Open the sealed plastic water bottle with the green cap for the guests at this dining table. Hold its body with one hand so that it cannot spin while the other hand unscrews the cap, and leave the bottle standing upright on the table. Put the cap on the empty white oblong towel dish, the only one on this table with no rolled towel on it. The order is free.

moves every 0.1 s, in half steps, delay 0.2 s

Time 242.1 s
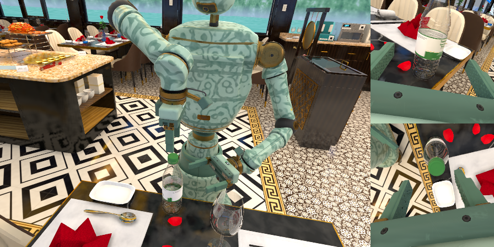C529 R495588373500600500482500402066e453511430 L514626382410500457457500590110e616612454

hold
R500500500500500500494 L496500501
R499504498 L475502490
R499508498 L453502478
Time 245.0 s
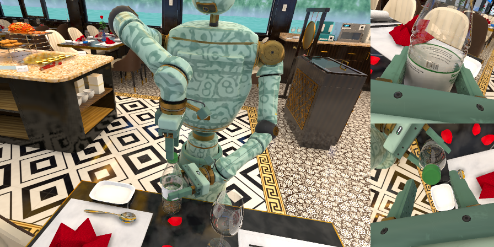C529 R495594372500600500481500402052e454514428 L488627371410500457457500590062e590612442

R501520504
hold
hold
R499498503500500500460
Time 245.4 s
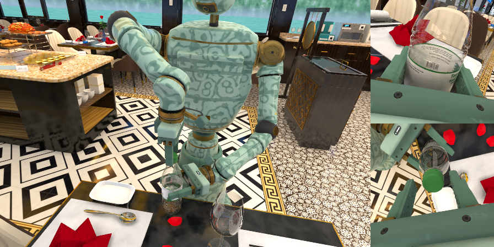C529 R494600373501600500481500402052e453518427 L488627371410500457457500590062e590612442

R498498501500500500460
R500498500498500501460
R501498502500500500490
R501498502500500500490
R499500503500500500490
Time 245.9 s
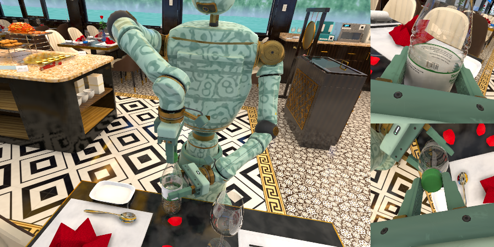C529 R494600373501600500481500402030e452517427 L488627371409500458458501591062e590612442

hold
hold
R500498500
hold
hold
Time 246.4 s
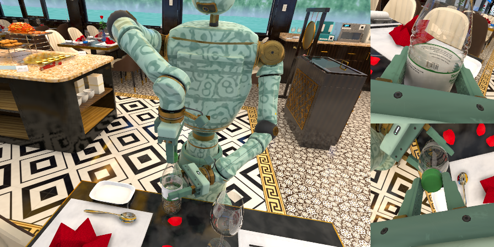C529 R494600373501600500481500402030e452517427 L488627371410500457457501590062e590612442

hold
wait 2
R501498504
hold
hold
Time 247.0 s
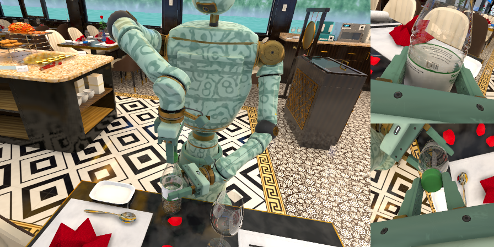C529 R494600373501600500481500402030e452518427 L488627371410500457457500590062e590612442

L500500500
hold
R499498503500496500500
R499498503500476500500
R498496501500452500500
R498496501500422500500
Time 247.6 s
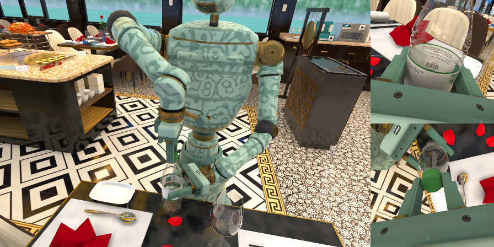C529 R494600373501600500484500401030e452517427 L488627371410500457457501590062e590612442

R500498500500400500500
R500498500499392498500e483524499
R498496501498394497500
R499496503498396497500
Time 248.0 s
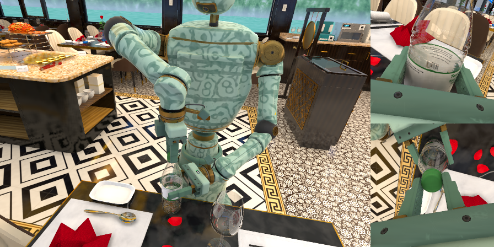C529 R494600373499600500542500409030e450522426 L488627371410500457457501590062e590612443

R501498502499396498500
R500496500501396497500
R501496502501394497500
R499496503501394497500
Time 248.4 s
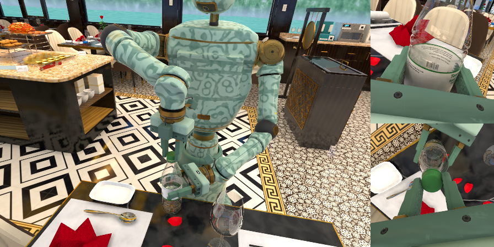C529 R494600373499600500594501465030e447527426 L488627371410500457457502590062e590611442

R499496503501394497500
R499496503501396497500
R499496503502396499500
R499496503503396501500e499520498
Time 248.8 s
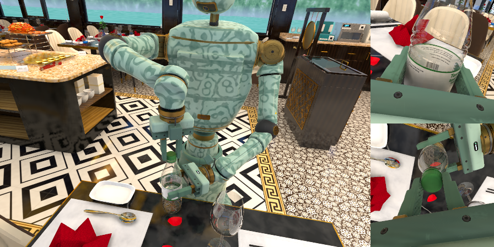C529 R494600373500600499591501541030e444534426 L488627371409501457458501591062e590611442

R499496503503396501500
R498496504503396501500
R498496504503394501500
R498496504501394502500
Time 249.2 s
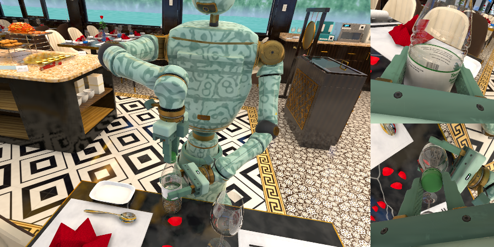C529 R495599373501600499536501593030e443539426 L488627371410501457457500590062e590612442

R498496504502396503500
R497498502502394503500
R497498502502394503500
R497498502502394503500
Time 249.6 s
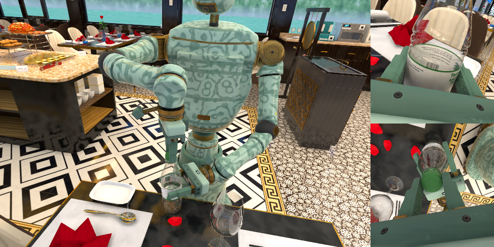C529 R495599373502600498460502592030e442545426 L488627371410500457457499590062e590612442

R497496502502394506500
R497496502502396506500
R496498501502394506500
R496498501500394507500
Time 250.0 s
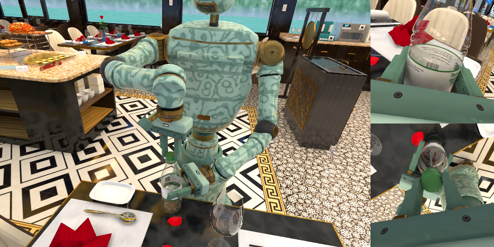C529 R495599373503600499407503537030e443551426 L488627371410500457457498590062e590612442

R498498501499394506500
R500498500498396501500
R498498501500402500500
R497490499500440500500
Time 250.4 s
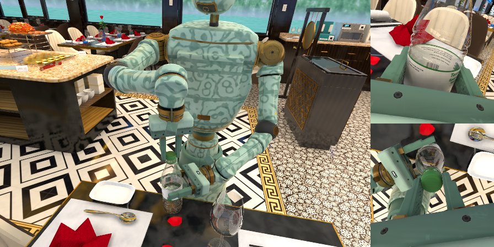C529 R495599373500600500408500460030e445556426 L488627371410500457457500590062e590612442

R500486500500478500500
R500486500
R501494502
hold
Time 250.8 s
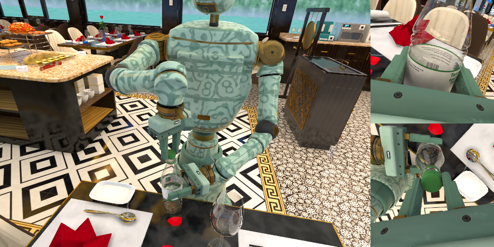C529 R494597373500600500429500430030e446557426 L488627371410500457457500590062e590612442

hold
R486478504
R469458508500502500500 L500500500500500500538
R439460513499506498500
R417478518500510500500
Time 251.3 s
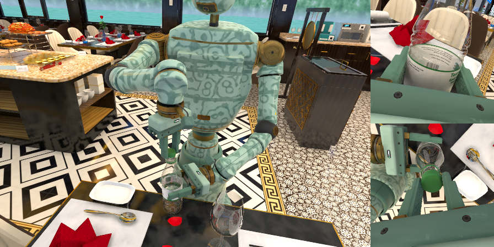C529 R493595373500600500429500430030e445556426 L488627371410500457457500590062e590612442

R403498520500514500500
R403516520501514502500 L502498503
R408538519501514502500 L518498510
R415556517501514502500 L536500519
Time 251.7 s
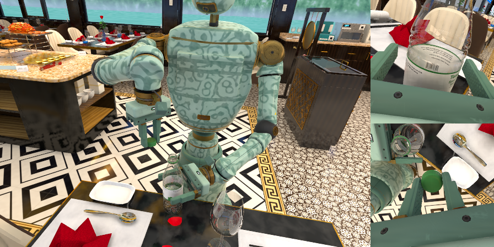C529 R477590376501600499424500435030e432553432 L488627371410500457457500590100e590612442

R427570516500516500500 L552500526
R435576514500514500500 L560498530
R439582513500514500500 L566498531
R443582511500514500500 L567498533
